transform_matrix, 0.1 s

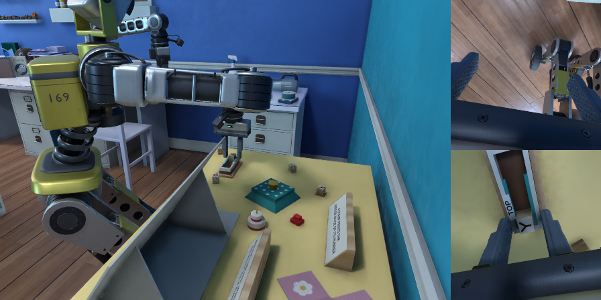R 399 -52 40, 0 0 -100, -76 65 0, 37. L 264 338 240, 0 0 -100, 0 -100 0, 110. Base. Camera 33 -921 459, 34 86 -39, 93 -37 -1
right matrix: -0.652 -0.758 -0.002 0.399 -0.758 0.652 0.002 -0.052 0.000 0.003 -1.000 0.040; gripper: 0.037
left matrix: 1.000 0.000 0.000 0.264 0.000 -1.000 0.001 0.338 0.000 -0.001 -1.000 0.240; gripper: 0.110
base: 0.000 0.000 0.000

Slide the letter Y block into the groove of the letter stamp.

right matrix: -0.653 -0.757 -0.001 0.399 -0.757 0.653 0.002 -0.052 -0.001 0.002 -1.000 0.039
left matrix: 1.000 0.000 0.000 0.264 0.000 -1.000 0.000 0.338 0.000 0.000 -1.000 0.240
